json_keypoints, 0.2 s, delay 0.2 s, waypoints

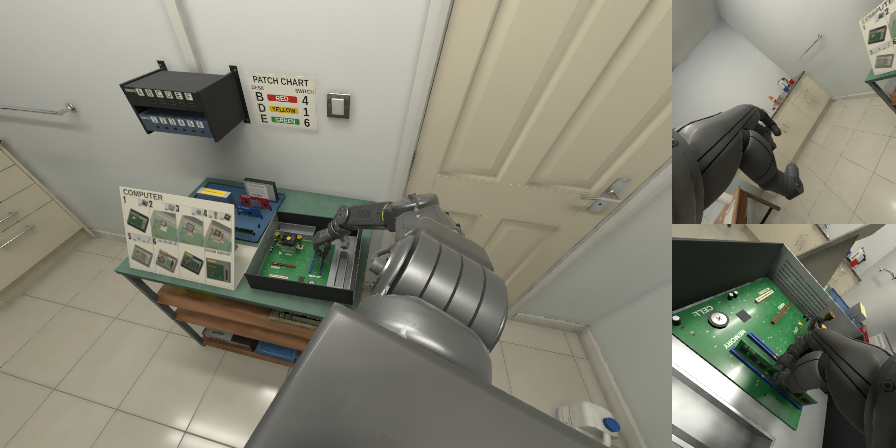R 407 -529 48, -5 -2 -100, 92 38 -6, 0, tips 13 35 104, 19 45 105, 6 44 106, -9 36 47, -18 35 42. L 530 301 378, 41 8 -91, -90 15 -40, 28, tips 13 -11 91, 13 -67 92, 5 -36 62, -8 -34 55, -18 -33 50. Base. Head -60 46. Camera 92 -69 773, 35 -61 -72, -87 -50 0
{"right": {"points": [413.3, -527.2, 167.9, 397.5, -532.8, 48.7, 416.0, -525.2, 47.6], "thumb": [13.0, 34.8, 104.4], "index": [19.2, 44.6, 104.9], "middle": [5.7, 44.0, 105.6], "ring": [-8.8, 36.0, 46.9], "little": [-18.5, 34.7, 42.5]}, "left": {"points": [479.9, 291.5, 486.4, 508.0, 304.7, 368.1, 551.4, 297.5, 387.2], "thumb": [13.3, -11.1, 91.0], "index": [12.9, -67.2, 91.8], "middle": [5.4, -36.2, 62.4], "ring": [-8.3, -34.1, 55.2], "little": [-18.0, -32.5, 50.3]}, "base": [0.0, 0.0, 0.000], "head": [-1.051, 0.799]}

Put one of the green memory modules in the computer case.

{"right": {"points": [410.1, -528.5, 158.7, 394.1, -533.9, 39.4, 412.6, -526.3, 38.3], "thumb": [19.1, 75.0, 75.3], "index": [14.6, 23.5, 92.8], "middle": [2.8, 21.7, 91.0], "ring": [-8.8, 36.0, 47.8], "little": [-18.5, 34.7, 43.5]}, "left": {"points": [480.1, 291.9, 486.3, 507.9, 304.9, 367.7, 552.3, 297.3, 387.5], "thumb": [12.5, -10.5, 91.1], "index": [12.7, -67.3, 91.8], "middle": [5.4, -36.2, 62.5], "ring": [-8.3, -34.2, 54.2], "little": [-17.8, -32.5, 50.4]}, "base": [-0.3, 0.0, 0.000], "head": [-1.035, 0.799]}
